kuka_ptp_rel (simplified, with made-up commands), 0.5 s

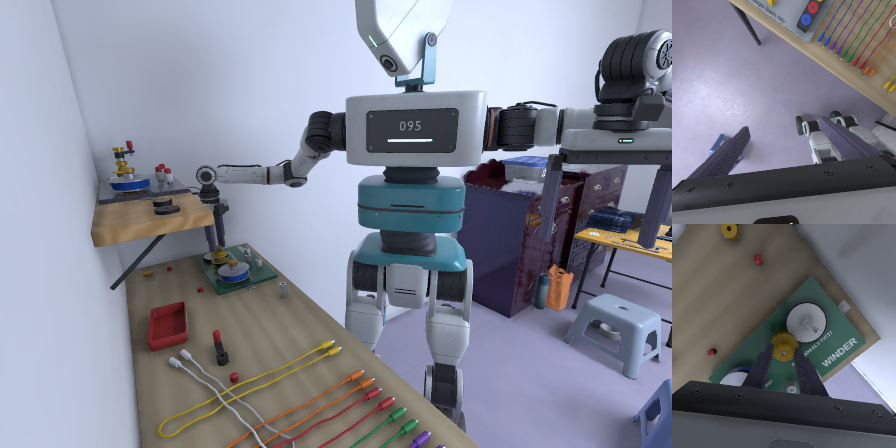R joints -54 32 74 92 60 -96 -141, 16 -673 81, 0 0 -100, -100 4 0, 38. L joints 99 72 -79 123 -76 105 -127, 349 311 319, 0 0 -100, 0 -100 0, 128. Torso joints 389. Base. Camera 935 51 515, -91 -27 -32, -28 96 -3

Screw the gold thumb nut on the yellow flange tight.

R: PTP_REL {A1 0.01, A2 0.00, A3 0.00, A4 0.02, A5 -0.01, A6 -0.02, A7 0.12}
R: GRIP(19.4)
